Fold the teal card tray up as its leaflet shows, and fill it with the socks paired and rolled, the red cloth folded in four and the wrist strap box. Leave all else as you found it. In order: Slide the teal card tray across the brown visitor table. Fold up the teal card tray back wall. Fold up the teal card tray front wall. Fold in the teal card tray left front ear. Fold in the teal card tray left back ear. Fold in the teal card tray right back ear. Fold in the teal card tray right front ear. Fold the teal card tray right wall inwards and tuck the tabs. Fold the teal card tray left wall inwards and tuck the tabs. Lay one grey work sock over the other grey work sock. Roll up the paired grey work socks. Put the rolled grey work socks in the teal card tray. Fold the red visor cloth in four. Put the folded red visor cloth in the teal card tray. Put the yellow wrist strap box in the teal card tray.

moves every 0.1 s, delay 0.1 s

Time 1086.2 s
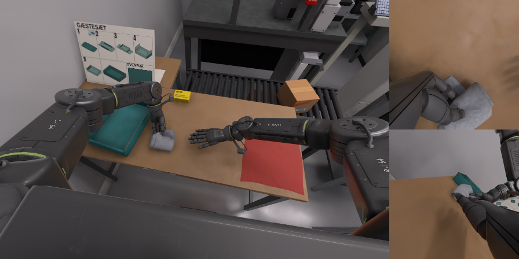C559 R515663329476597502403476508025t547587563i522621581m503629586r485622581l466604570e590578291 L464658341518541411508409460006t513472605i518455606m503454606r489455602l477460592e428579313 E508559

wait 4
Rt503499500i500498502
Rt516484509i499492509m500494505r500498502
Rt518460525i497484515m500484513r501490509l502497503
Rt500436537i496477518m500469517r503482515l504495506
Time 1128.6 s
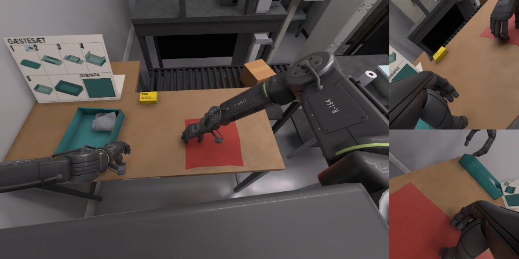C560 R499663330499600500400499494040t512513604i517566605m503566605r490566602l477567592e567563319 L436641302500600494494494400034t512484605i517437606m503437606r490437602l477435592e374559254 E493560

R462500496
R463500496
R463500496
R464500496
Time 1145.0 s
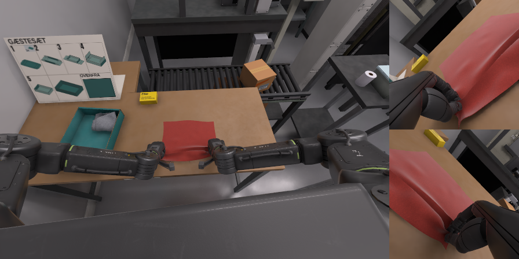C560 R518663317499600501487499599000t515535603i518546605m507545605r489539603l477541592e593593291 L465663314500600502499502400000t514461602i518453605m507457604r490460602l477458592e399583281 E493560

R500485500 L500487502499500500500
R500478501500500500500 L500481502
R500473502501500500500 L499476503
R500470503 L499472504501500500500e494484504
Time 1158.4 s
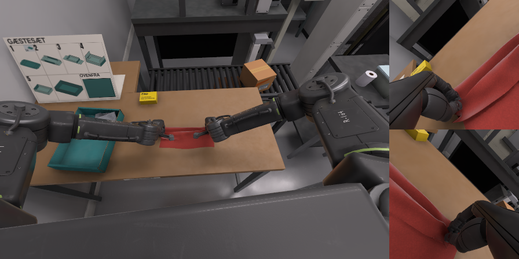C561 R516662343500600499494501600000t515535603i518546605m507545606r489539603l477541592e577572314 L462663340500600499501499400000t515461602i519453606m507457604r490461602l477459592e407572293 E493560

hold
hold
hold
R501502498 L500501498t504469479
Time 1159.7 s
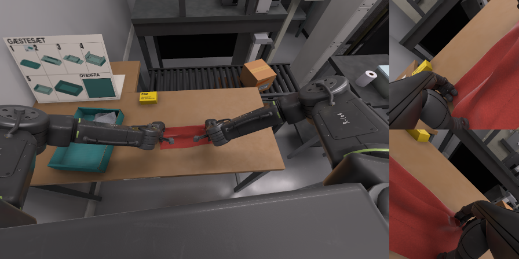C561 R516663341500600501494499600057t512505604i518573605m503576604r489573602l477574592e578573313 L462663338500600502501502400042t512489604i518433605m503436605r489436602l476436592e406573292 E493560

R501499495t500503500m501499501r500498500l500499500 L500500494t500489500i500503500m500502500r500503500l500503500
R500500494t500509500i500497500m501497501r500497500l500498500 L500500495t502470496i500510499m500506499
R500500494t500500501i500499500m501496501r500501500l500501500 L500500495t504457487i499518496m500509497
R500500494t500498500r500502500 Lt504463485i499518495m500510497r500503500l500503500
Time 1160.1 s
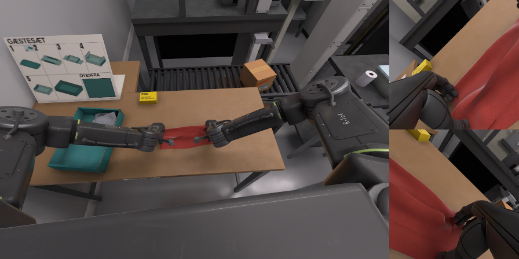C561 R516663339500600501494499600054t512508604i518573606m503577605r489572602l477573592e578573313 L462663336500600502501502400033t513484604i518438605m503438605r489438602l477436592e406574292 E493560

R500500495i500501500m500496500r500502500 Lt502482493i500512497m500509499r500507500l500507500
R501500495m500497500 Lt499502503i500504500m500505501r500508500l500508500
R501500495m500497500 Lt499508505i500502500m500502501r500507500l500507500
R501500494e498499501 Lt498509505m500501501r500506500l500506500
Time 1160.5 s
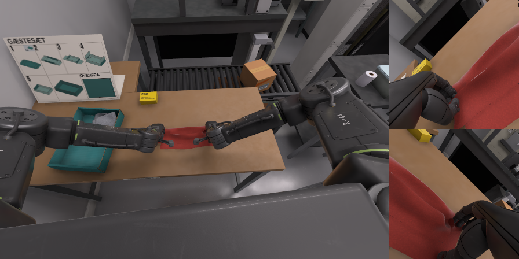C561 R516663338500600501493499600054t512507604i518572606m503573605r489573602l476575592e578574312 L462663335500600502501502400000t515456596i518447604m503449603r489445602l477443592e405574291 E493560

R500500494 Lt498509505i500501500l500505500
R500500495 Lt499507503i500499501m500500501r500503500
Lt499505502r500502500
Lr500502500l500502500
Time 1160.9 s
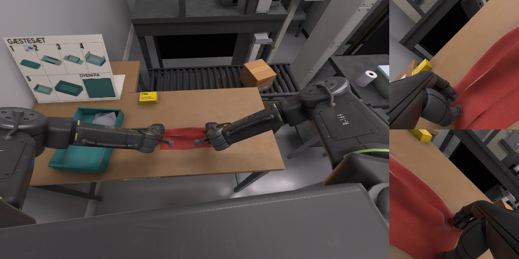C561 R516663337500600501494499600053t512506604i518572606m503572605r489573602l477575592e578574312 L462663335500600502501502400004t513466602i517449604m504450604r489450602l477449592e405574291 E493560

Rm501500500 Lt500504501l500501500
Li500499500
Lt500504501
hold
Rm500501501 Lt500503501
Li500499501
R500499499t500503500i500498499m499497500r500497500l500498500 Lt500503501
R500498499t500509500i500492500m500491500r500492500l500492500 L500499499t500505501i500498501m500497501r500497500l500497500
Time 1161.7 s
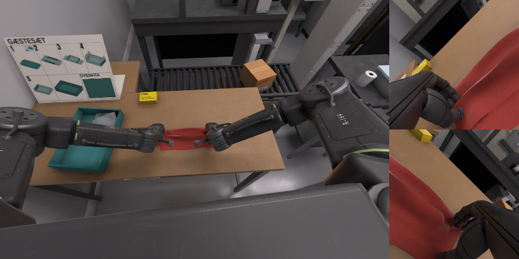C560 R516663336500600501494499600053t512506604i518572606m504572605r489573602l477575592e578574313 L462663335500600502501502400010t513471603i517446605m503449605r489452602l477451592e405574292 E493560

R500497499t500504500i500495500m500494500r500494500l500494500 L500497499t500508501i500495500m500493501r500491500l500492500
R500494499t501517498i500492500m500496499r500494500l500494500 L500495499t500511501i500493500m500491500r500492499l500488500
R501491499t500501500i500498500m500498500r500498500l500500499 L500492498t500510501m500493500r500490500l500490500
R505487498500498500500t500503500i500495500m500495500r500495500l500496500 L497488497500501500500t500506500r500493500
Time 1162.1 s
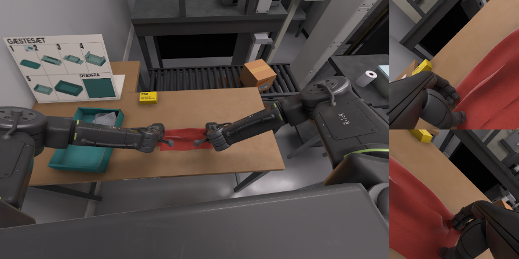C561 R516662336500600501494499600035t513517604i518564605m504565605r489566602l477567592e579573312 L462662335500600502501502400024t513479604i517441605m503442605r489445602l477442592e405573291 E493560

R510484497500496500500t500507499i500494499m500496500r500493500l500494500 L494485496500503500500t500502500l500497500e491486499
R515482496500493500500t502526493i500486497m500493498l500493500e524487494 L489482494500506500500
R520481495499491500500t500501500i500499500m500499500r500499500l500498500e532487489 L485480492499509500500
R524481495499489500500t500493502 L482479490499510500500
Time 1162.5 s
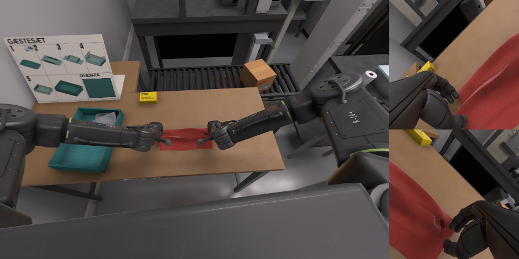C561 R519658336500600501490499600021t513525603i518557604m504560605r489560602l477562592e582570312 L461659334500600502499502400030t513482604i517439605m503440605r489439602l477437592e403570291 E493560

R525481495499488500500 L481479490499511500500
R522483495500490500500 L483482490499510500500e477486483
R517487496500492500500e524489487 L487486493499508500500e481492484
R511492497e515494491 L492491495
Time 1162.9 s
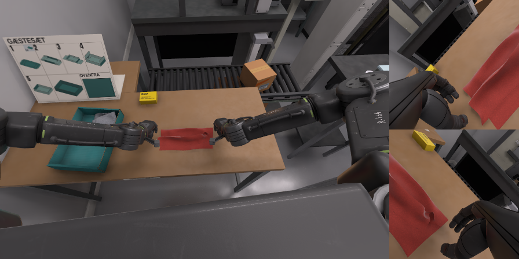C561 R526652334500600500478500598029t513519605i518560605m504561605r489561602l476562592e593565308 L455652332500600501487501401030t513482604i517439605m503440605r489439602l477437592e395564287 E493560

Re509498494
R503498499 L498498498
hold
hold
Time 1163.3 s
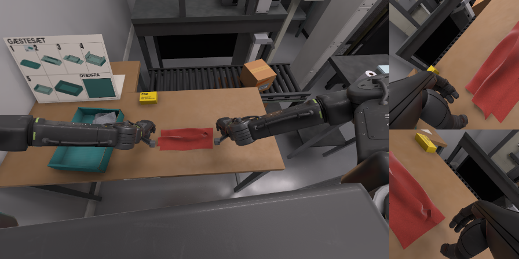C560 R528651334500600500475500597029t513519605i518560605m504561605r489561602l476562592e597564305 L454651331500600500484500401030t513482604i517439605m503440605r489439602l477437592e392563284 E493560

hold
hold
hold
L499500499
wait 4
R496499496499501500500t500495500i500505500m500505500r500505500l500505500 L503499501501504500500t500495500i500505500m500505500r500505500l500505500
R492500493499502500500t500489500i500511500m500510500r500510500l500511500 L506498502502507499500
R486500489498504500500t500487500i500513500m500512500r500512500l501511500 L512498505503513498500t500495500i500505500m500505500r500505500
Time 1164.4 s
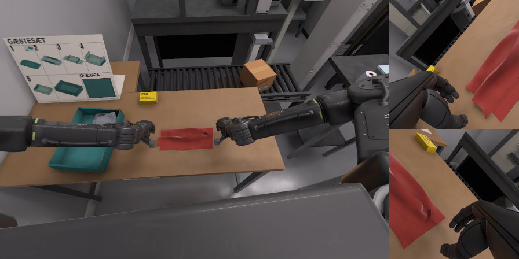C561 R528651334500600500475500597031t513518605i518561605m504561605r489562602l476563592e597564305 L453651331500600500483500401029t513482604i517440605m503440605r489440602l477438592e392563284 E493560

R482500486497506499500i500509500 L516498506504518498500t500496500i500505500m500505500r500505500l500505500
R479500484496508499500 L519498508504521497500t500496500i500504500m500504500r500505500
R477501482496508499500l500502500 L520497509505523497500t500496500l500504500
R477501482496508499500 L520497509505523497500t500496499i500503499
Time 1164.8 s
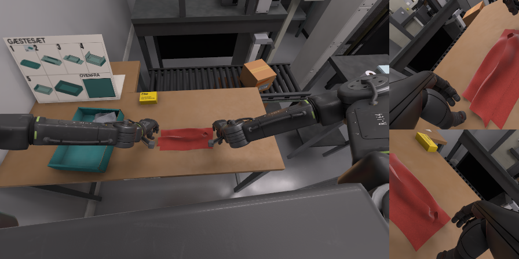C560 R524651331501600497480503598055t513506605i518573605m504573605r489573602l477574592e593567307 L457650333502600503468504405016t513476604i517447605m503447605r489446602l476444592e393563285 E493560

R477501482496508499500e475510511 L520497509505523497500t501488496i500507498m500504499
R477501483496508500500e475510510 L520497509505523497500t500498500i500501500m500501500
R477502485497507500500e475510509 L520497509505523497500t500493498i500503499m500502499
R479504487497506500500 L521497508505523497500t499506502i500496501m500498500
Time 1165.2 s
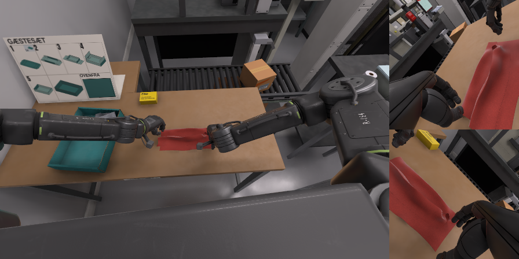C561 R517651325501600493489507599056t513505605i518573605m504573605r489574602l477574592e586570310 L464650336506600507446509416003t514467602i517452604m503450605r489448602l477446592e395562287 E493560

R480505490 L522498508505523497500
R483506492498503500500 L524500508505523496500
R484506495499502500500 L526501507504523496500
R486506497 L528504506504523495500
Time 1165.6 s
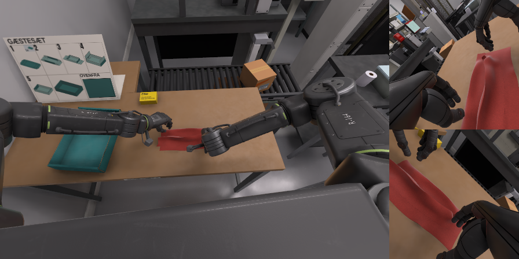C561 R511653322501599490494510599056t513505605i518573605m504573605r489574602l477574592e579573312 L470649339511599510428515432011t513472604i517448605m503449605r489448602l477447592e399561291 E493560

R488507498 L531506505503523494500
R489507498 L534509505503523494500
R489507498 L535510504503523493500
R489507499 L536511504503522493500
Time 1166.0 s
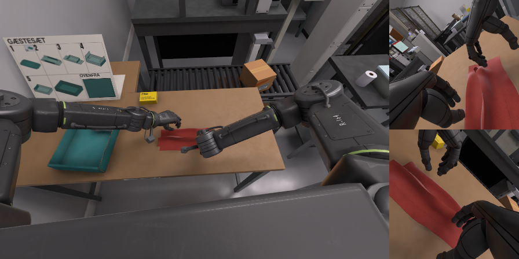C561 R506655321501599489495511599056t513505605i518573605m504573605r489574602l477574592e575576313 L480651341519598509415521452012t513473604i517448605m503448605r489448602l477447592e405564295 E493560

R489507500 L537511504503522493500
R490507500 L537511504503522494500
R490506499e487504502 L536511503503522494500
R491505499 L531509502503519495500
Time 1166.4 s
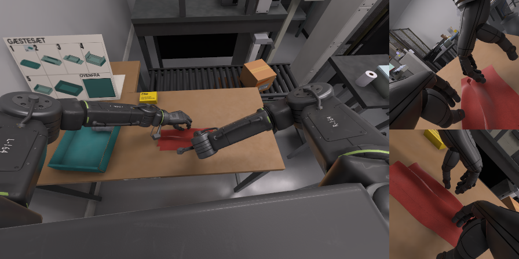C561 R503657321501599489495511599056t513505605i518573605m504573605r489574602l477574592e572578313 L491655343528596506408529474012t513473604i517448605m503448605r489448602l477447592e415571298 E493560

R493504499 L524507501502515495500
L516504501
hold
R499500499
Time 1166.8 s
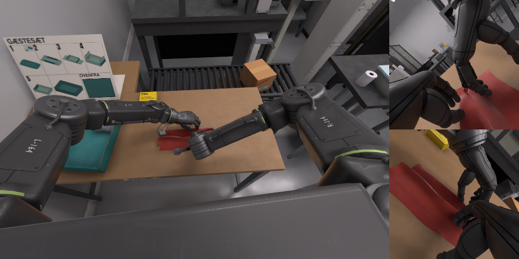C561 R501659321501599489495511599056t513505605i518573605m504573605r489574602l477574592e569579313 L499657343534594503406534491012t513473604i517448605m503448605r489448602l477447592e425576300 E493560

hold
hold
hold
R500501499 L499501498
R500502499 L499503497
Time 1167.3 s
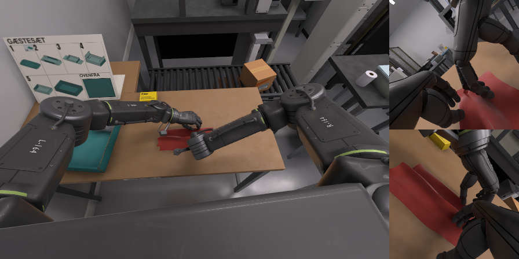C561 R500659321501599489495511599056t513505605i518573605m504573605r489574602l477574592e569579313 L500657344534594503406535492012t513473604i517448605m503448605r489448602l477447592e426577300 E493560

R500504498 L499505497
R499505498 L499507496
R499505498 L499508496
R499505498 L499508496
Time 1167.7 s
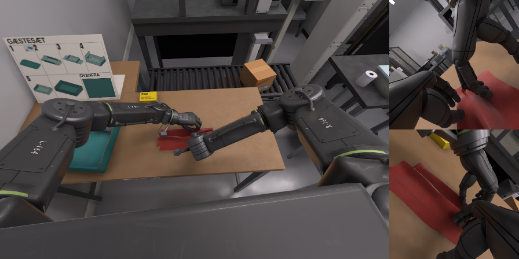C561 R500660321501599489495511599056t513505605i518573605m504573605r489574602l477574592e568580313 L500659343534594503406535492012t513473604i517448605m503448605r489448602l477447592e426578300 E493560

R500504498 L499507497
R500504498 L499506499
R500503499 L500504499
R500503499 L500503499
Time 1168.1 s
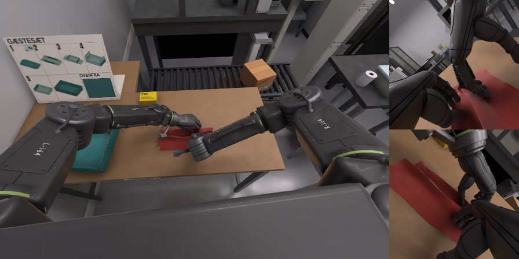C561 R500662321501599489495511599056t513505605i518573605m504573605r489574602l477574592e568581312 L500661342534594503406535492012t513473604i517448605m503448605r489448602l477447592e427580299 E493560

hold
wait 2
R501501498
R502501497
R503501495m500501501
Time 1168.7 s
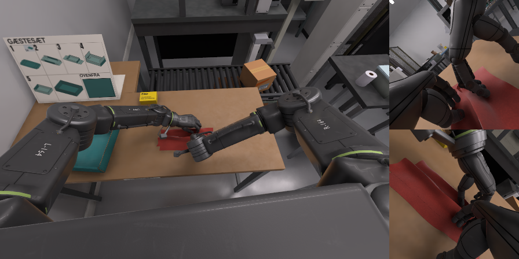C560 R500662321500599490495510599056t513505605i517573605m503573605r489574602l477574592e568581312 L500662343534594503406534492012t512472604i517448605m503448605r489448602l477447592e427580299 E493560

R504501493
R504501492
R505501491
R505501491
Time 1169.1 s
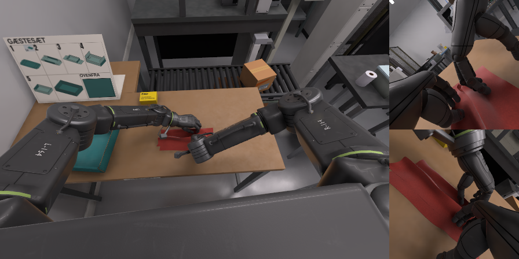C560 R501662320501599490495510599057t513505605i518574605m504575605r489574602l477574592e569581312 L500662343534594503406534492011t513472604i517448605m503448605r489448602l477447592e427580299 E493560

R505501491m499498500 Lt500502501
R505501491m499497500
R505501491 Lm500500501
R504501492m500497500e501499500
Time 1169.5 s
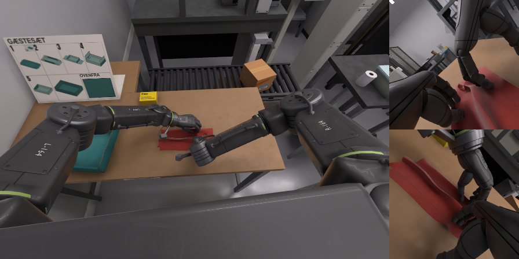C560 R502662318501600490495510599057t513505605i518574605m503575605r489574602l477574592e570582312 L500662343534594503406534492011t513472604i517448605m503448605r489448602l477447592e427580299 E493560

R503501494
R502501496m500497500
Lt499503500
Lm500500499
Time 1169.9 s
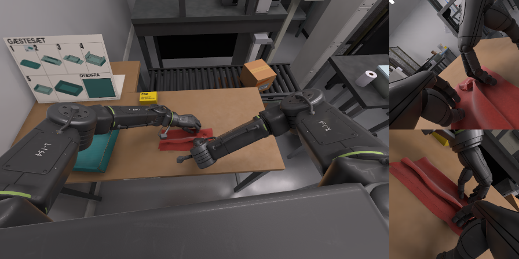C560 R503662316500599490495510599057t513505605i518574605m503574605r489574602l477574592e570582311 L500662343534594503406534492011t513472605i517448605m503448606r489448602l477447592e427580299 E493560

Ri500499500m500498501
Lt499503501
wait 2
L500500500t498503501
hold
L500501502
L500501504t498504500
L500501505
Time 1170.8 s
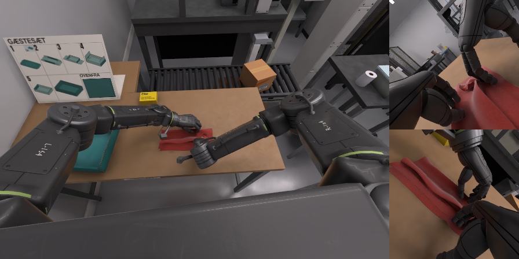C560 R503662316501599490495510599056t513505605i518574605m503574605r489574602l477575592e570582312 L500662343534594503406534492011t513472605i517448605m503448605r489448602l477447592e428580299 E493560

L500501506
Rm500498500 L500500506t498505501
L500500506
L500500506t499499500i500501500r500504500l500504500
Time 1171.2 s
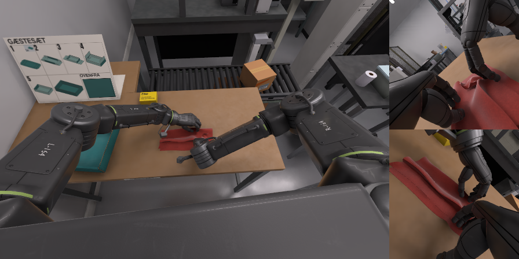C560 R503662316501599490495510599056t513505605i518574605m503574605r489574602l477575592e570582312 L500662345534594502406534492011t513472604i517448605m503448605r489448602l477447592e429581300 E493560

L500500506t500493498i500504499m500502500r500505500l500505500
L500500506t501488496i500506498m500503499
L500500506t500491497
L500499505t500497500i500502500r500501500l500501500
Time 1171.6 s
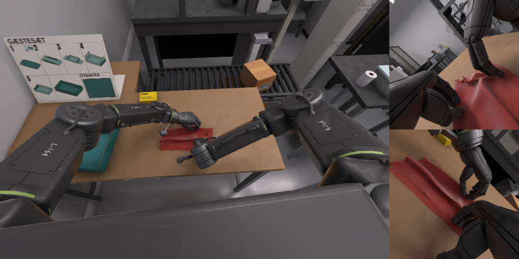C561 R503662316501599490495510599056t513505605i518573605m503573605r489574602l477575592e570582311 L499662347534594503406534492004t513467603i517452604m503450605r489453602l476451592e431581300 E493560

Lt499510503i500495502m500498501r500495500l500495500
Ri500501500m499500500 L500499502
hold
hold
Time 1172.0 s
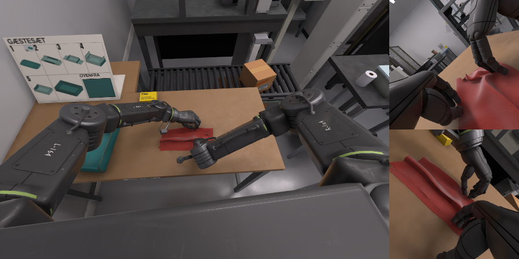C561 R503662316501599490495510599056t513505605i518573605m503573605r489574602l477575592e570582311 L499662348534594503406534492007t513470604i517450605m503449605r489450602l476448592e433582300 E493560

hold
Lt499503501
hold
Rm500500501 Lt499504501
R501499499 L500498499
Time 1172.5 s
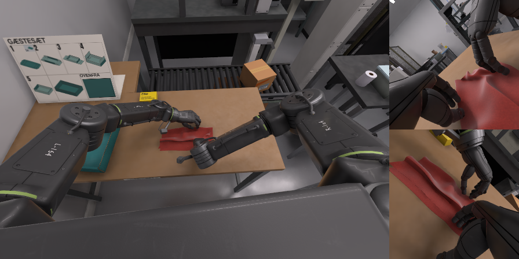C560 R503662316501599490495510599056t513505605i517574605m503573605r489574602l477575592e570582312 L499662348534594503406534492010t513471604i517448606m503449605r489448602l476446592e433582300 E493560

R501497499i501500501 L500497499t499504501
R502494499m500501500 L501494499t499504501
R503491500 L502491499
R507489502i500500499 L505489498t500501500
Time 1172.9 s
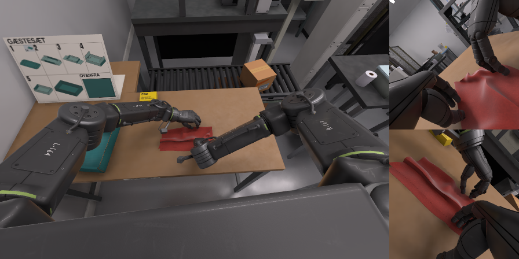C561 R503661316501599489495511599056t513505605i518574606m503574606r489574602l477575592e570581311 L500661348534594503406534492013t512474605i517448606m503449605r489448602l476446592e432581300 E493560

R512490505500499500500 L508488497t500499500
R516491508500498500500 L514490497t501498499
R519493510500497500500 L519492496
R521493511500497500500e520484500 L522494496
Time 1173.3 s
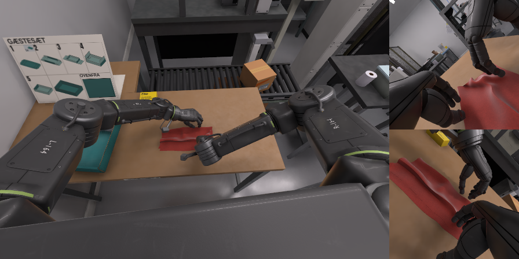C561 R507658317501599489494511599057t513505605i518574605m503574605r489574602l477575592e574579312 L502658348534594503406534492013t512474605i517448606m503449605r489448602l476446592e432579301 E493560

R522494511500497500500 L524495496
R522494511500497500500 L524495496
R521494511500497500500 L524495496
R518495509 L520495496
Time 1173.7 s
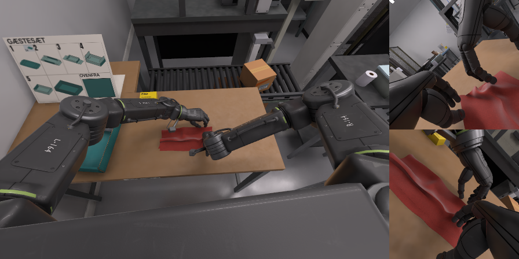C561 R513657321501599489491511599057t513505605i518574605m503574605r489574602l477575592e580575311 L509657347534594503406534492012t513473604i517448606m503449605r489448602l476446592e435578302 E493560

R514496507500498500500 L516496496
R509497504 L509497497
L505498498
hold
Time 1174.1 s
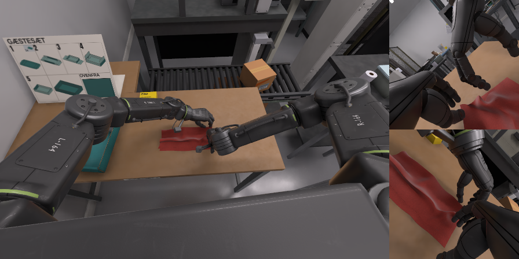C561 R517655323501599489489511599057t513505605i518574605m503574605r489574602l477575592e585572310 L514656346534594503406534492012t513473604i517448606m503449605r489448602l476446592e437578303 E493560

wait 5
R499500499
hold
hold
R498501499 L500501498
R498503498 L502503498
R497506497500501499500 L504505498
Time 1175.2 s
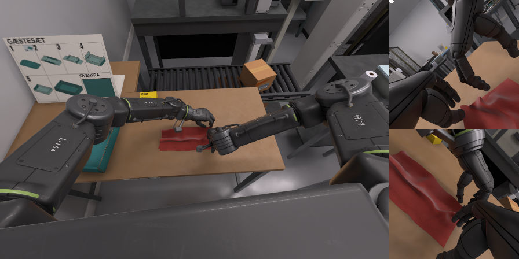C561 R518656324501599489489511599057t513505605i518574605m503574605r489574602l477575592e585571310 L514656346534594503406534492012t513473604i517448606m503449605r489448602l476446592e438578303 E493560

R496509496500502499500 L505507498
R495510496 L506509498
R495510497500503500500 L506509498
R496509498 L505509498
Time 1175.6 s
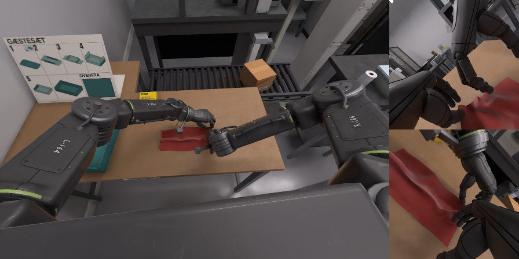C561 R517658323502599489490511599057t513505605i518574605m503574605r489574602l477575592e584574310 L516658346534594503406534492012t513473604i517448606m503449605r489448602l476446592e440580302 E493560

R497509498 L504508498
R498507498 L502507499
R499506499e495502501 L502505499
R499504499 L500504499
